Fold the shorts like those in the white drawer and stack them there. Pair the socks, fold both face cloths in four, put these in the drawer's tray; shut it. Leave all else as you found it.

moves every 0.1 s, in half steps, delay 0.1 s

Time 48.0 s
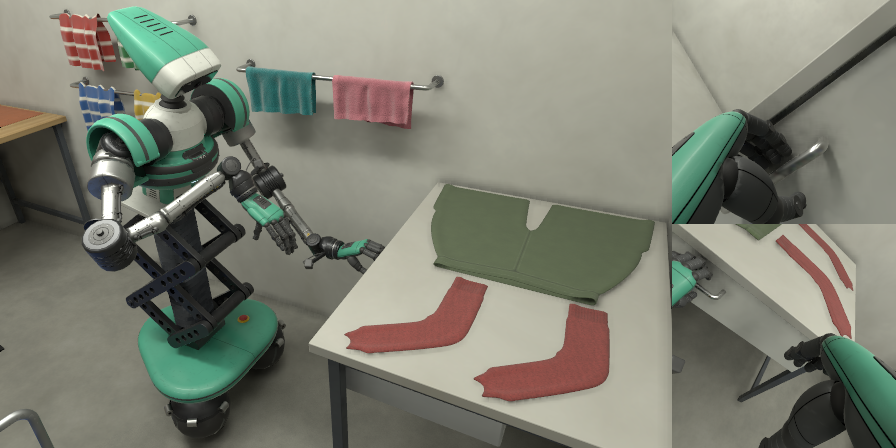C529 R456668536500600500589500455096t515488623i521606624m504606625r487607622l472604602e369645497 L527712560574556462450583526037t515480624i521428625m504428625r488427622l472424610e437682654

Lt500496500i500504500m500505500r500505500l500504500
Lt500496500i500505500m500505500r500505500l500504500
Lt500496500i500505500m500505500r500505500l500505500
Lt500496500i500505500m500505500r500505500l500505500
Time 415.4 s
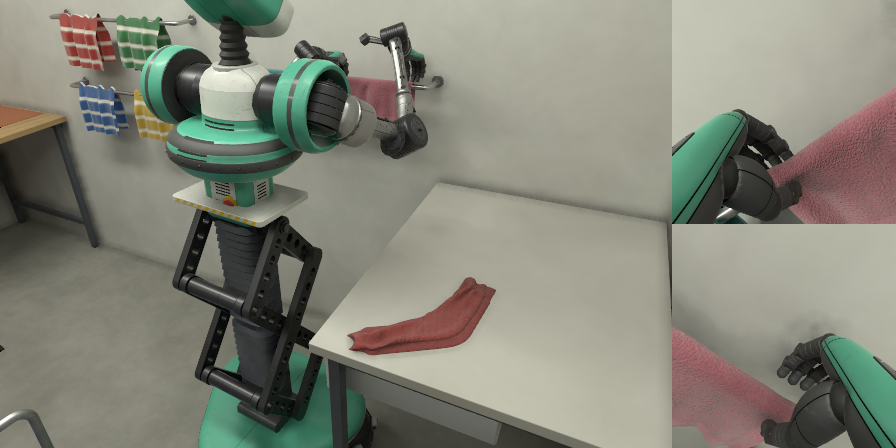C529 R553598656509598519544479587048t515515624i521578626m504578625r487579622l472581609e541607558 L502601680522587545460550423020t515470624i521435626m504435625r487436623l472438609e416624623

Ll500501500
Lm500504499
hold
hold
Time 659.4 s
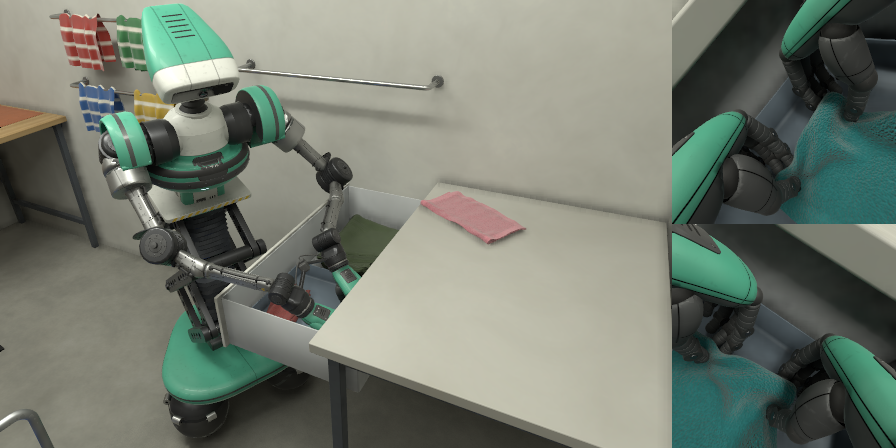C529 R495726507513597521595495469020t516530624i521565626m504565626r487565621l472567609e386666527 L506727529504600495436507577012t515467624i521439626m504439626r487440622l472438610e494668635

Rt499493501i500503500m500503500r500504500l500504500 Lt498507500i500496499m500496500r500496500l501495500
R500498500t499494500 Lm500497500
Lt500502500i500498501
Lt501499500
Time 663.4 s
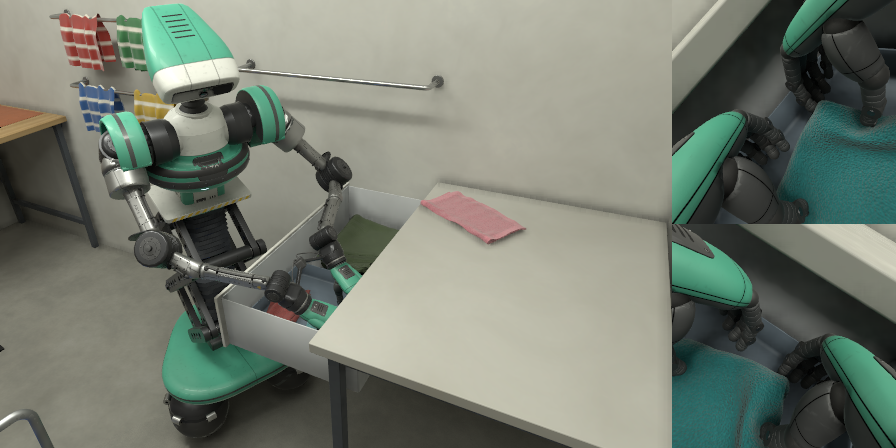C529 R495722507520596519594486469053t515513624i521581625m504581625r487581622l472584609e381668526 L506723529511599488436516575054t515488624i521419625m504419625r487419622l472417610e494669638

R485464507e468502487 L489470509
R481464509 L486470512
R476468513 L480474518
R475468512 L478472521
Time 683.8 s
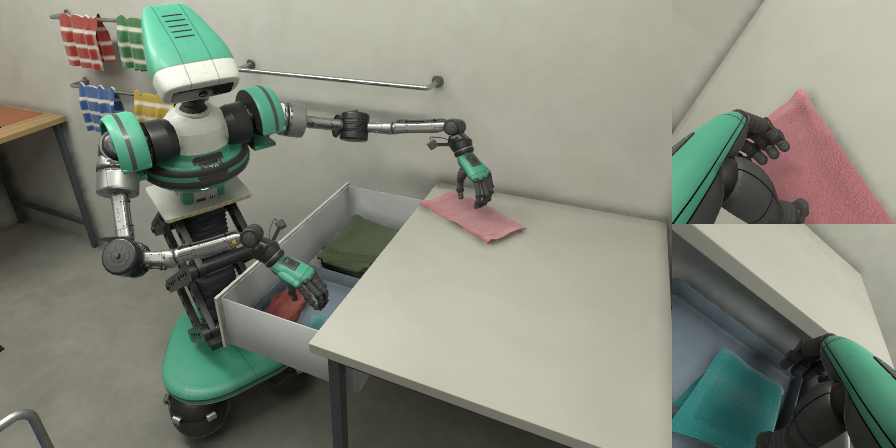C529 R477697513517599500590484460072t515504625i521591626m504591626r488592621l472592608e363669520 L597672594500600500448500585054t515488624i521419625m504419625r487419622l472417610e512633652

R475450487501494491500t500502500i500498500m500497500
R474450484503494490500t500506500i500496500m500496500r500496500l500497501
R472452480503496490500t500494500i500500499
R472454480501496491500t500498500i500499500m500498501r500497500
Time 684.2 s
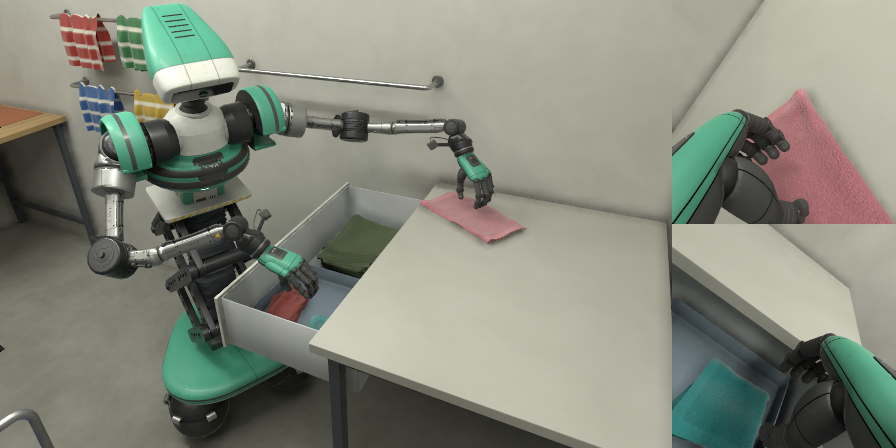C529 R472686511524597502591478464060t515511625i521586626m504587625r488588621l472589609e356667517 L597672594500600500448500585054t515488624i521419625m504419625r487419622l472417610e512633652

R477462484502496494500m500498501l500498500
R482470487502496494500m500498500
R490484493i500499500
hold
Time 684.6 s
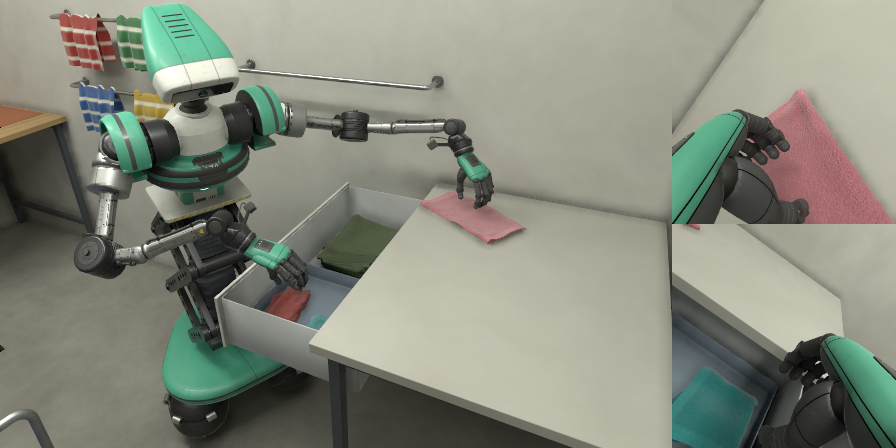C529 R468678507530595504590473466060t515510625i521585626m504585626r488585621l473586610e350664515 L597672594500600500448500585054t515488624i521419625m504419625r487419622l472417610e512633652

R500500500
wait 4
R500502500
hold
hold
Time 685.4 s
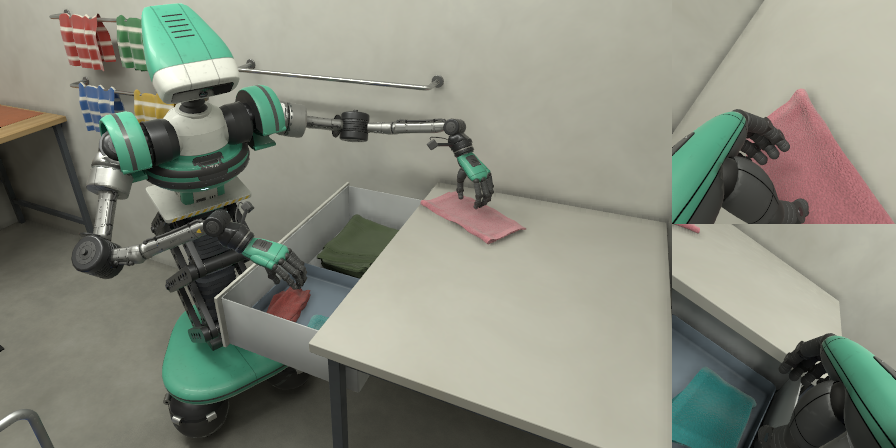C529 R467677507530595504590473467060t515510625i521584626m504584625r488585621l472586609e350664514 L597672594500600500448500585054t515488624i521419625m504419625r487419622l472417610e512633652

hold
E508499
E531498
E564497
E597496
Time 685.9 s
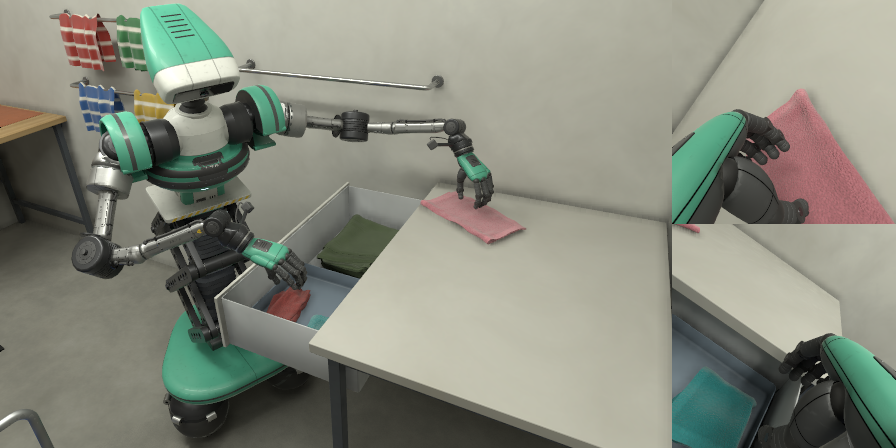C529 R467677507530595504590473467060t515510625i521584626m504584625r488585621l472586609e350664515 L597672594500600500448500585054t515488624i521419625m504419625r487419622l472417610e512633652

E618496
E622496
E608496
E577497
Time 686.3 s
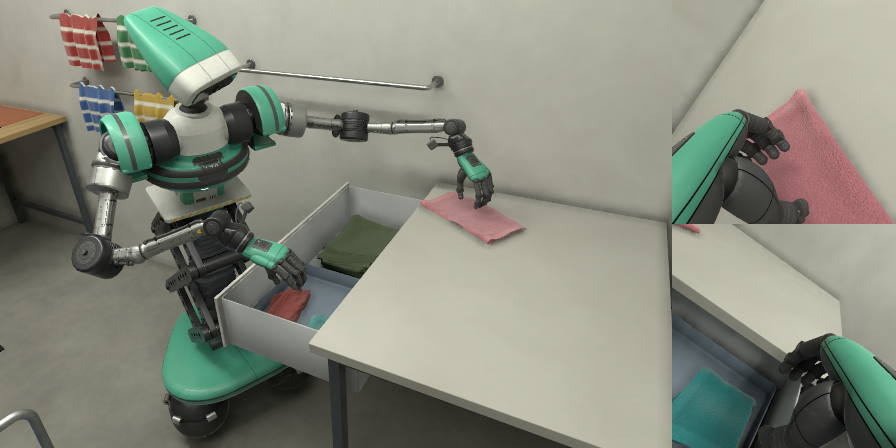C529 R467677507530595504590473467060t515510625i521584626m504584625r488585621l472586609e350664515 L597672594500600500448500585054t515488624i521419625m504419625r487419622l472417610e512633652

hold
hold
hold
hold
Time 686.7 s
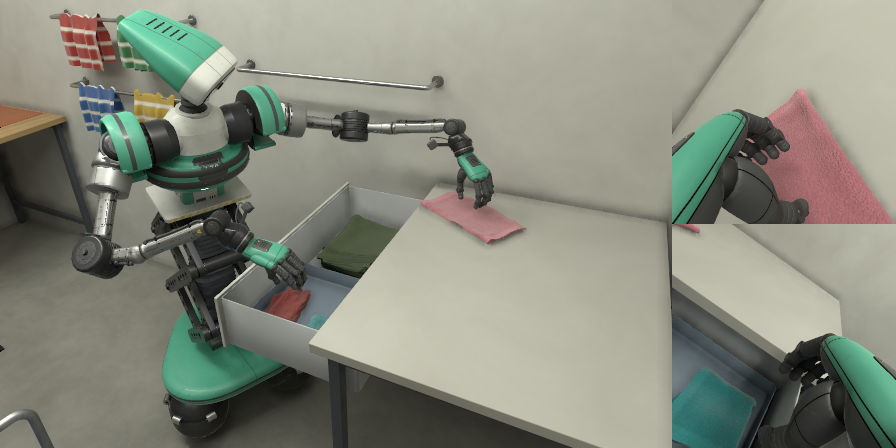C529 R467677507530595504590473467060t515510625i521584626m504584625r488585621l472586609e350664515 L597672594500600500448500585054t515488624i521419625m504419625r487419622l472417610e512633652

hold
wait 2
L500506500
L502514502
L502522502
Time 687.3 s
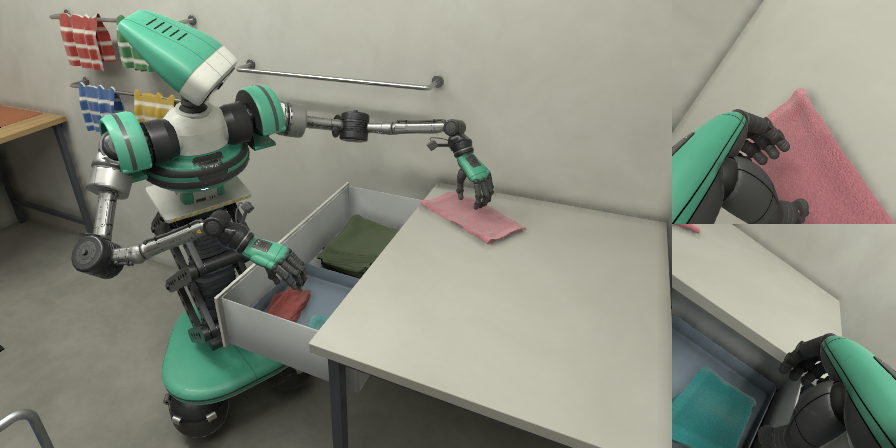C529 R467677507530595504590473467060t515510625i521584626m504584625r488585621l472586609e350664515 L597673594500600500448500585054t515488624i521419625m504419625r487419622l472417610e512633652

L504526501
L505528503498500500500
L503528504
L502524502
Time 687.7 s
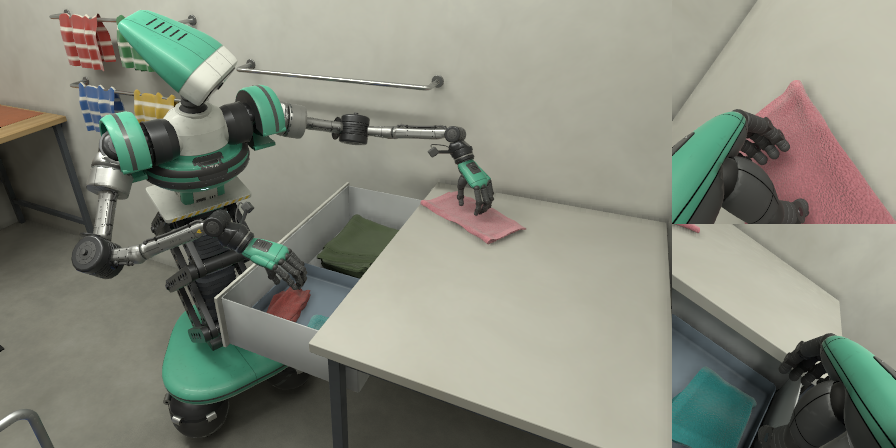C529 R467677507530595504590473467060t515510625i521584626m504584625r488585621l472586609e350664515 L598678594500600500448500585054t515488624i521419625m504419625r487419622l472417610e512635651

L502518502
hold
L500502500
hold
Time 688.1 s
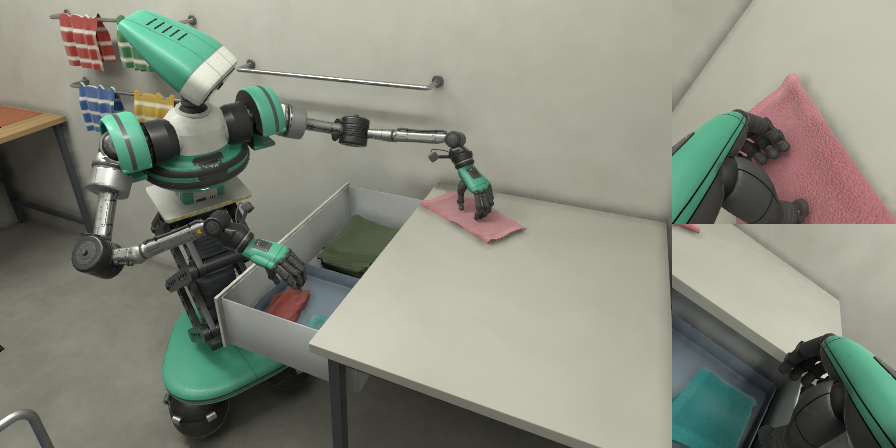C529 R467677507530595504590473467060t515510625i521584626m504584625r488585621l472586609e350664515 L598682594500600499448500585054t515488624i521419625m504419625r487419622l472417610e512636650

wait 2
L500502500
L500506500
L498508500
L498506500
L500506500
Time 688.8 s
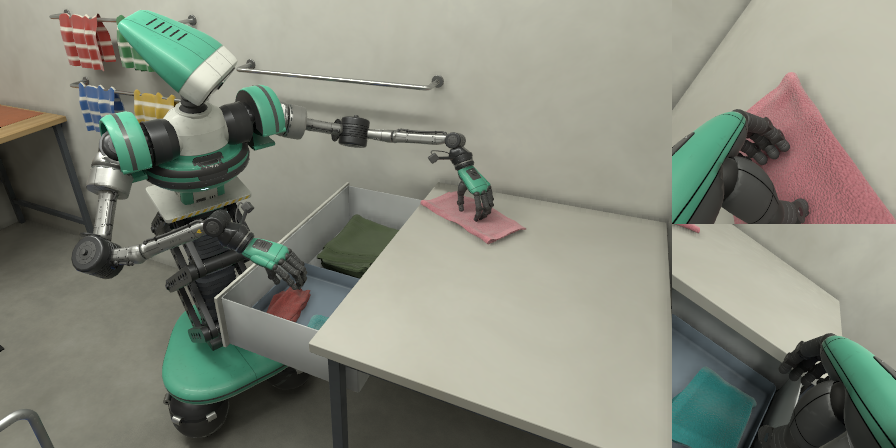C529 R467677507530595504590473467060t515510625i521584626m504584625r488585621l472586609e350664515 L598683594500600499448500585054t515488624i521419625m504419625r487419622l472417610e512637650

L500508500
Li500500501
hold
L500506500
Lm500499500
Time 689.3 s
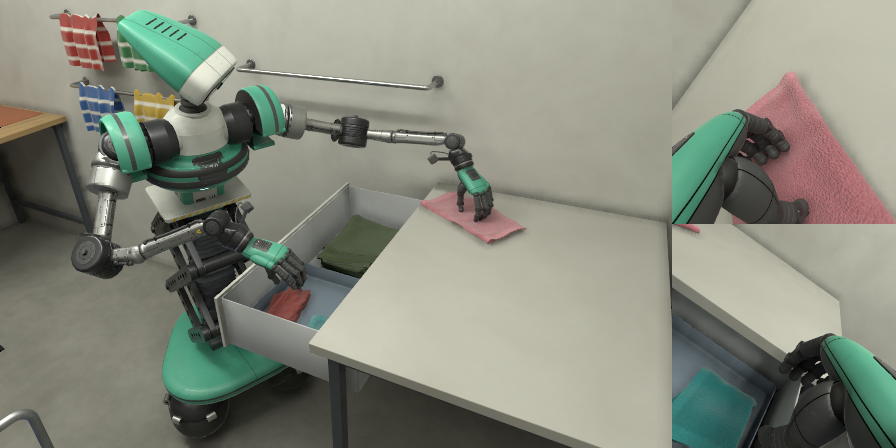C529 R467677507530595504590473467060t515510625i521584626m504584625r488585621l472586609e350664515 L598683594501600499448501585054t515488624i521419626m504419625r487419622l472417610e511637650

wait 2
Lt500494500i500503499m500501500r500504500l500504500
L500508500t501483498i500509499m500504500r500506500l500506500
Lt502472495i500515498m500507499
Lt502475494i500514498m500508499r500505500l500504500
Lt501486497i500510499m500508500r500506500l500506500
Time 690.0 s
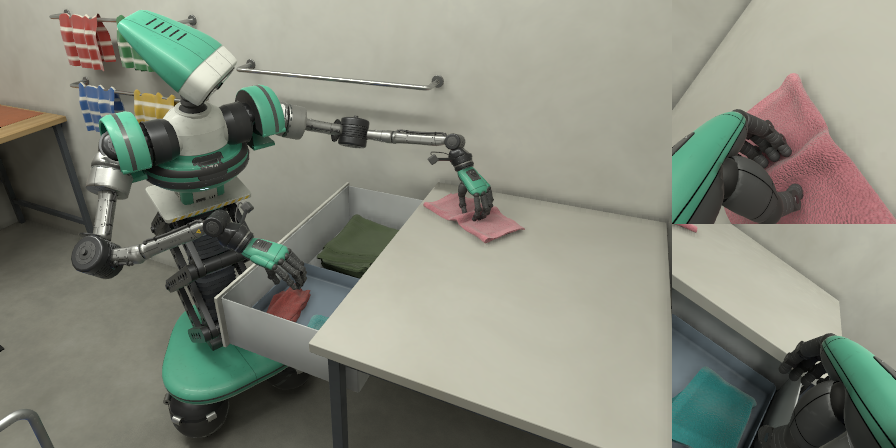C529 R467677507530595504590473467060t515510625i521584626m504584625r488585621l472586609e350664515 L598684594501600499448501585021t517464621i521431624m504426624r487425622l472423610e511637649

L498506502t500499501r500508500l500508500
L498508502t499505502i500502500r500507500l500507500
Lt499506502m500503500r500506500l500506500
Lt499506502i500500501m500502501r500505500
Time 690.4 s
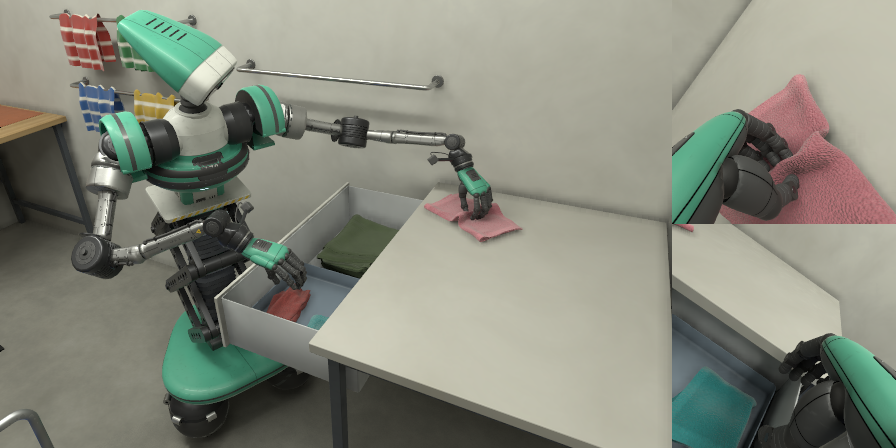C529 R467677507530595504590473467060t515510625i521584626m504584625r488585621l472586609e350664515 L598684594501600499448501585017t516465622i521434624m504431624r487433622l472432610e511637649

Lt499506502m500500501
Li500499501r500501500
Lt499508501i500495500m500497500r500496500l500496500
Lt500511501i500492500m500494500r500491500l500491500
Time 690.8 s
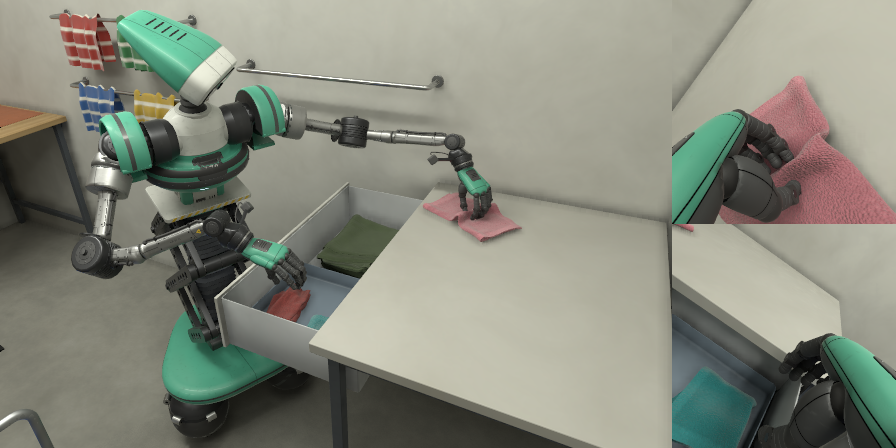C529 R467677507530595504590473467060t515510625i521584626m504584625r488585621l472586609e350664515 L598684594501600499448501585021t515469623i521434625m504432625r487435622l472433610e511637649

Lt500511501i500492501m500494501r500490499l500490499
Lt500509501i500492501m500494501r501492499
Lt500507501i500494501m500495501r501494500
L500510500t500506501i500494501m500496501r500498500l500499500
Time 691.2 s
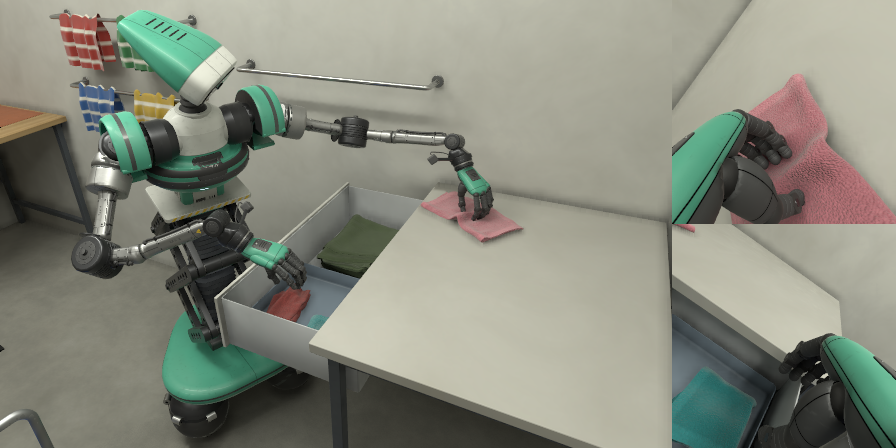C529 R467677507530595504590473467060t515510625i521584626m504584625r488585621l472586609e350664515 L598684594501600499448501585037t515479624i521428625m504427625r488425621l473423609e511637650

Lr500501500
Lt500496500i500501500m500499501r500506500l500505500
Lt501484497i500507499m500503500r500507500l500506500
Lt502473493i500513497m500506498
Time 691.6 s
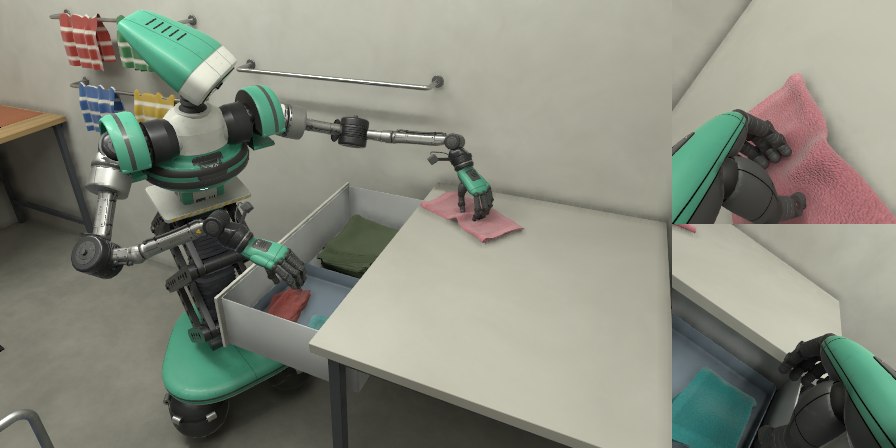C529 R467677507530595504590473467060t515510625i521584626m504584625r488585621l472586609e350664515 L598684594501600499448501585040t515480625i521426625m504425625r488427621l473425609e511637649

Lt503471491i500515497m500508498r500503500l500503500
L498508502t503477491i500514496m500508498r500503500l500503500
L498506502t501490497i500509498m500505500r500504500l500504500
Lt500494498m500504500r500504500l500504500
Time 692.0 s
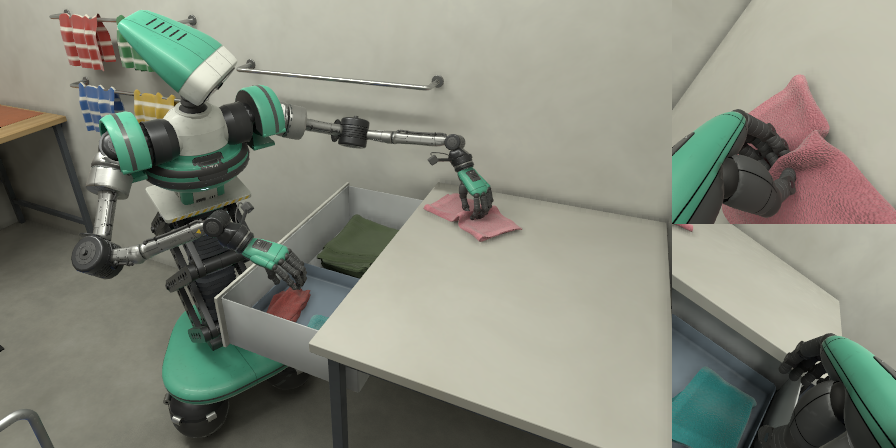C529 R467677507530595504590473467060t515510625i521584626m504584625r488585621l472586609e350664515 L598684594501600499448501585007t517456619i521436623m504433623r488432621l473430609e511637649

L498508500t500498500i500506499r500504500l500504500
Lt499501501i500504500m500502501r500504500l500504500
L498510502t499504502i500503500m500500501
Lt499502502m500501501
Lt500503502r500502500l500501500
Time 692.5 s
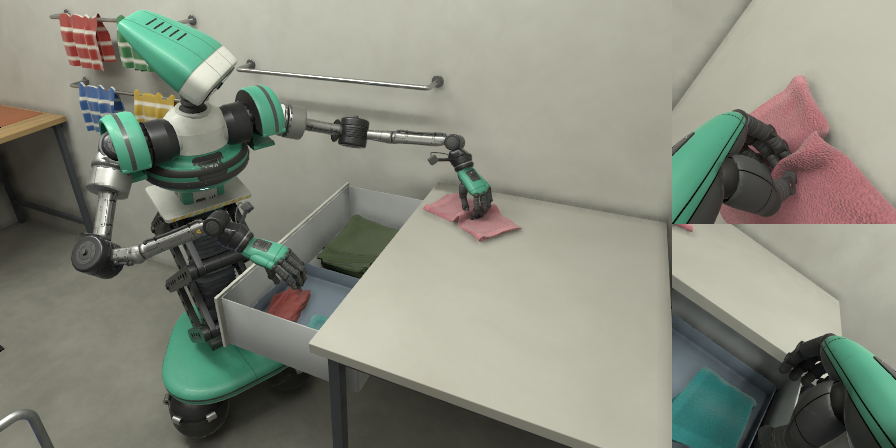C529 R467677507530595504590473467060t515510625i521584626m504584625r488585621l472586609e350664515 L598684594501600499448502585009t516460622i521437624m504435624r488438622l473436609e511637650

L498510502t500494498i500506499m500503500r500502500l500502500
Lt501488495i499510498m500505499r500503500
Lt503478489i499515495m500507498
Lt504473486i499517493m501508497r500502500l500501500
Lt505469483i499520492m501509497l500502500
Lt505468481i499521491m500509496r500502500
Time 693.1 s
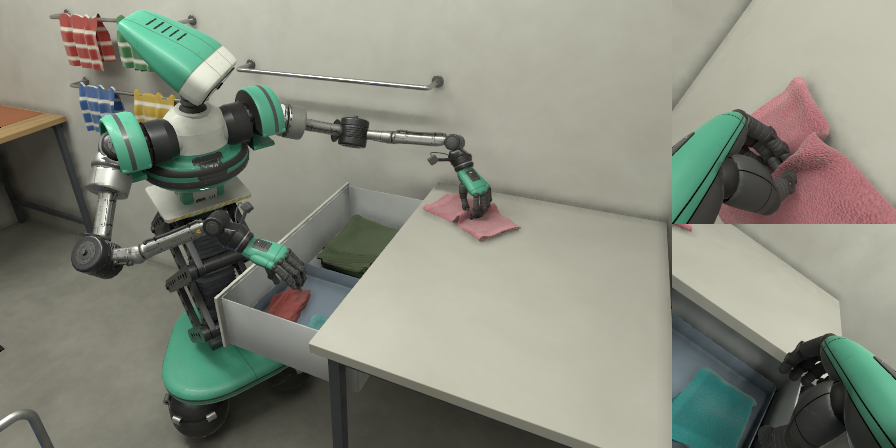C529 R467677507530595504590473467060t515510625i521584626m504584625r488585621l472586609e350664515 L598684594501600499448502585004t516458621i521439624m504439624r488440622l473438609e511637650

Li500522491m500510497r500502500l500502500
L500510502t506468480i501523490r500503500l500502500
Lm501510496
Lt505468480l500502500
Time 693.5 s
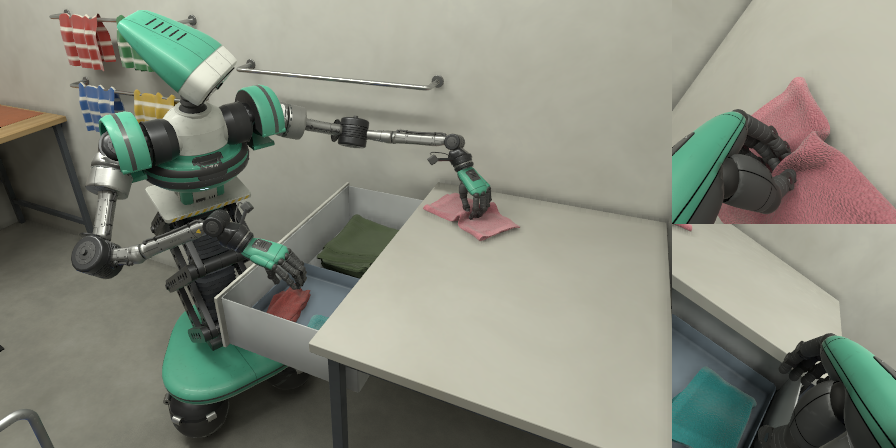C529 R467677507530595504590473467060t515510625i521584626m504584625r488585621l472586609e350664515 L598684594501600499448501585002t516457621i524440624m504440624r488442622l473440609e511637650

Lt505467480i493520492m500511496r500502500
hold
Lr500502500l500501500
Lt505466479i492521491m500512495r500503499l500502500
Lt505465479
hold
Li493521490m501512495r500502500
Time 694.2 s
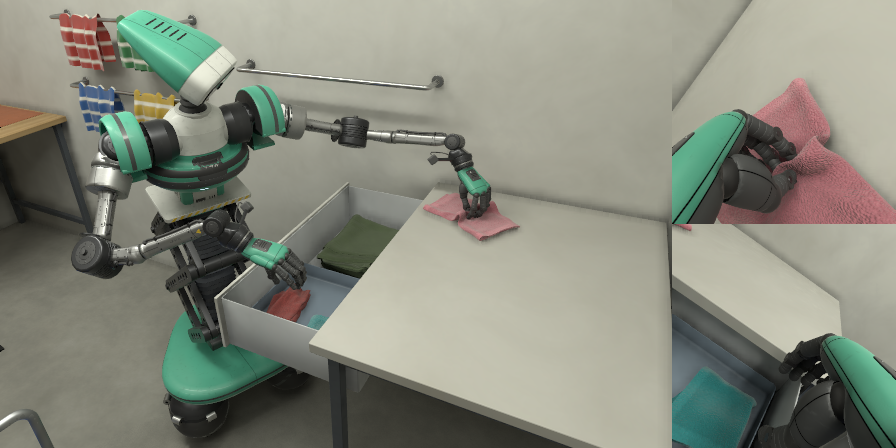C529 R467677507530595504590473467060t515510625i521584626m504584625r488585621l472586609e350664515 L598684594501600499448501585000t516457622i527443625m504441624r487445622l473444609e511637649

Lt505464478l500501500
Li494523489r500502500
hold
Lm501513495
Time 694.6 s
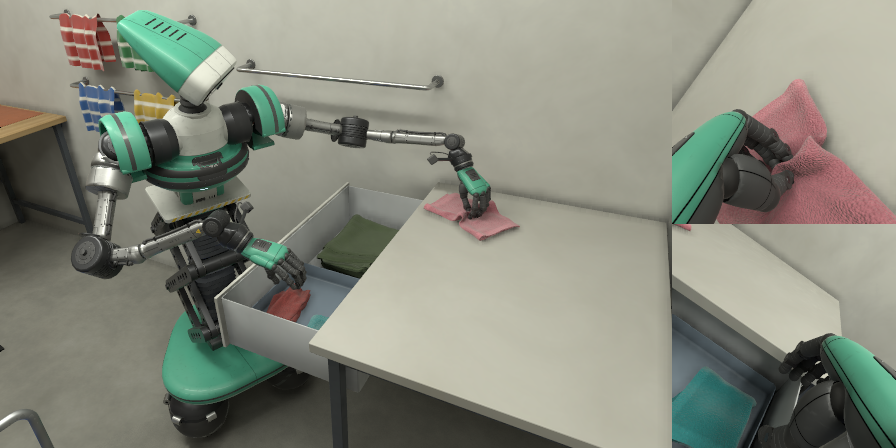C529 R467677507530595504590473467060t515510625i521584626m504584625r488585621l472586609e350664515 L598684594501600499448501585000t513456622i523442625m504441625r487446622l473445609e511637649

Lr500502499
hold
L500500500t506470483i496521491m500511495
L500496500t505474487i496518493m500510496
L500486500t505477489i497517493m500509496
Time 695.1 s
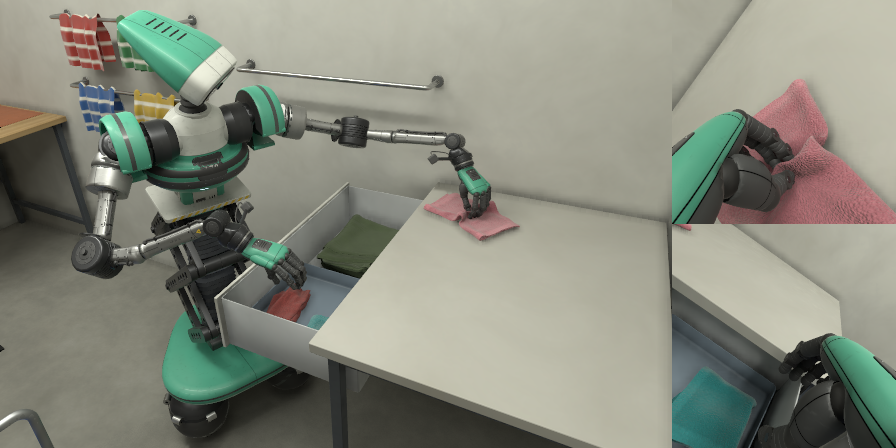C529 R467677507530595504590473467060t515510625i521584626m504584625r488585621l472586609e350664515 L598683594500600499448501585000t513456622i521441626m504441625r487446622l473445609e512637649

L498472502502500502500t505479491i499516494m500508497l500501500
L498460502t505481492
L500458500t505482492i499515494
L500458498t505482493i499515495m501508497r501502500
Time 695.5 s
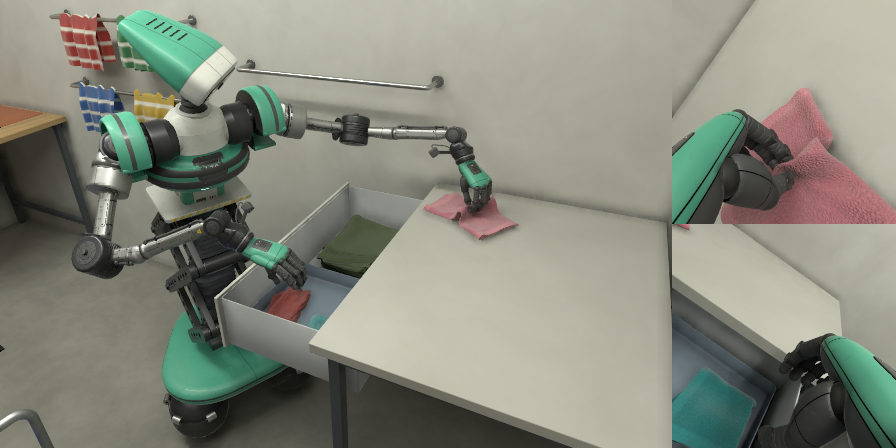C529 R467677507530595504590473467060t515510625i521584626m504584625r488585621l472586609e350664515 L598677594500600500448500585001t512457622i521441626m503441625r487446622l473446609e512635650

L500460500t505483493i500514495
L500460500
L500460500
L500460500502502502500t504483493i498514495
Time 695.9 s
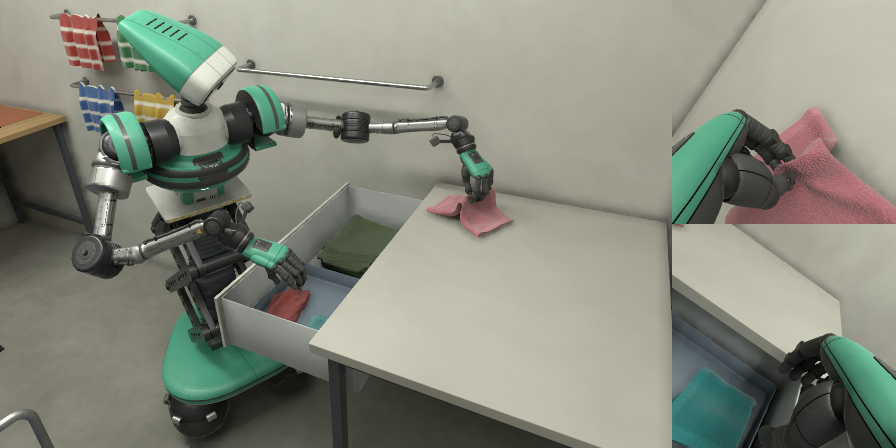C529 R467677507530595504590473467060t515510625i521584626m504584625r488585621l472586609e350664515 L598669594500600500448500585001t513457623i522441626m504440626r488447622l473446609e513633649

L500458498t504484493
L497456496500500500500
L495454495
L493454495
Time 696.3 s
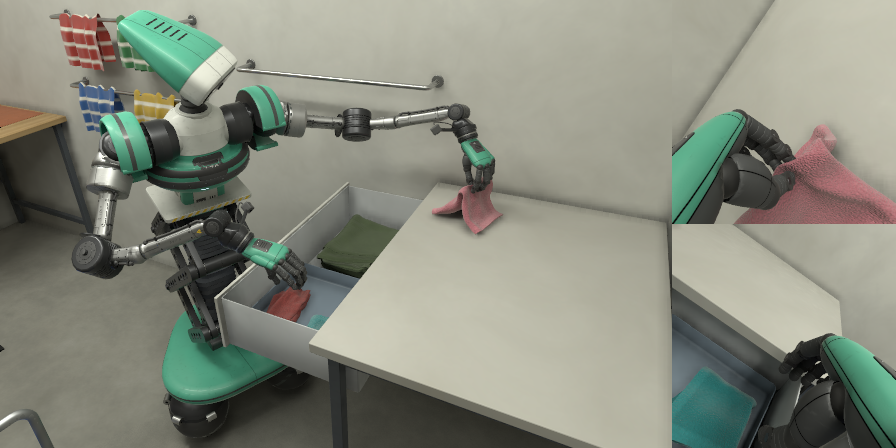C529 R467677507530595504590473467060t515510625i521584626m504584625r488585621l472586609e350664515 L598660594499600501448499586001t513457623i522442626m504441626r488447622l473446609e514630648

L492460491i498513495
L492464489
L490472490
L487476488
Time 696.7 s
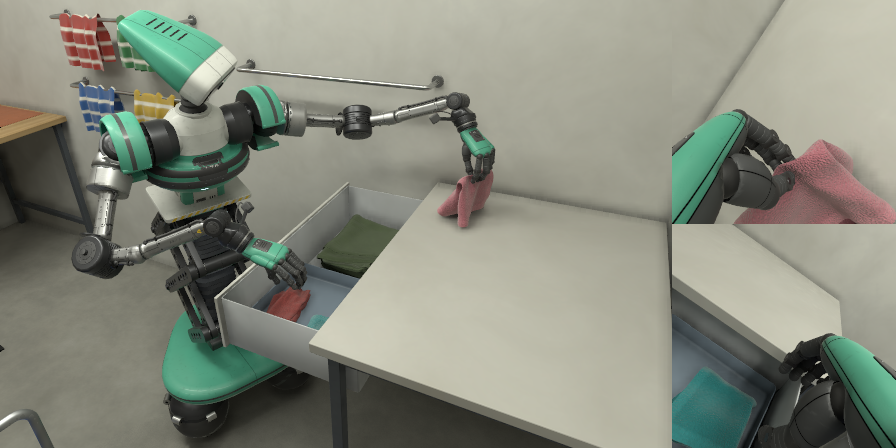C529 R467677507530595504590473467060t515510625i521584626m504584625r488585621l472586609e350664515 L596651592499600501448499586001t513457623i521441626m504441626r488447622l473446609e514627647

L483480485
L479482480
L474486475
L472488471
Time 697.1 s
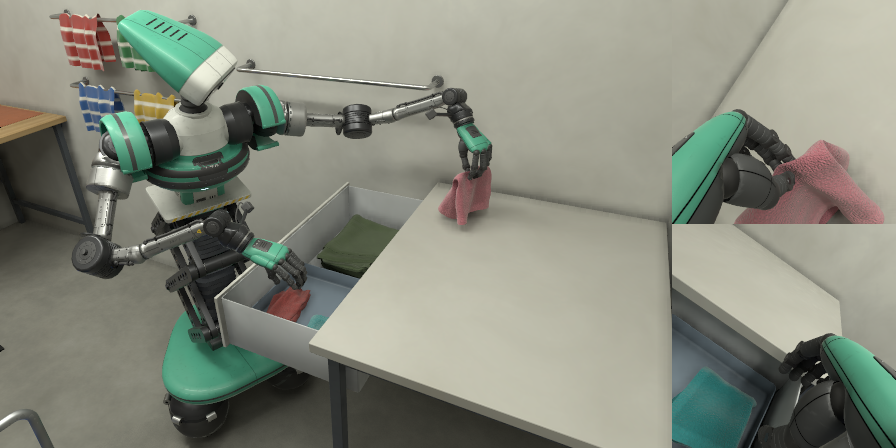C529 R467677507530595504590473467060t515510625i521584626m504584625r488585621l472586609e350664515 L592647587499600501448499586001t513457623i521441626m504441626r488447622l473446609e514627648

L467490470
L470492472
L474496475
L482498483
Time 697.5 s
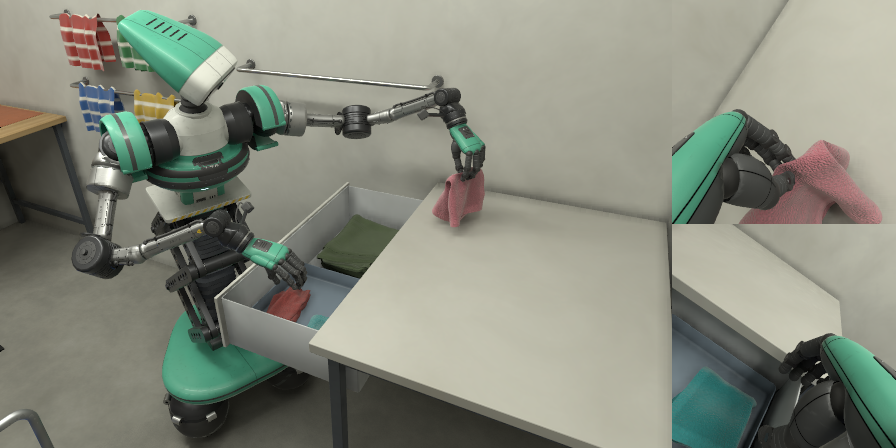C529 R467677507530595504590473467060t515510625i521584626m504584625r488585621l472586609e350664515 L586646582499600501448499586001t513457623i521441626m504441626r488447622l473446609e514628649

Le499494506
hold
hold
hold
